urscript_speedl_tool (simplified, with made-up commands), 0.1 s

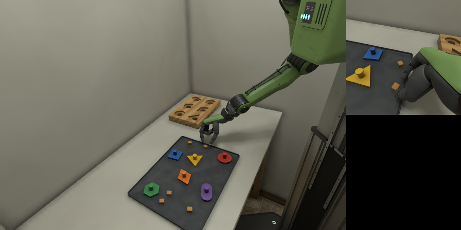R 108 591 721, -27 88 -39, -81 2 59, 15, tips 15 25 124, 16 67 126, 6 44 74, -10 40 66. Base. Camera 632, -5 52 85, 100 9 0

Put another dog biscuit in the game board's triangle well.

speedl(in_tool([0.005, 0.005, 0.068, 0.02, -0.03, 0.06]), a=5)
rq_move(215)
set_thumb([0.000, 0.000, 0.000])
set_index([0.000, 0.000, 0.000])
set_middle([0.000, 0.000, 0.000])
set_ring([0.000, 0.000, 0.000])
set_base([0.000, 0.000, 0.00])
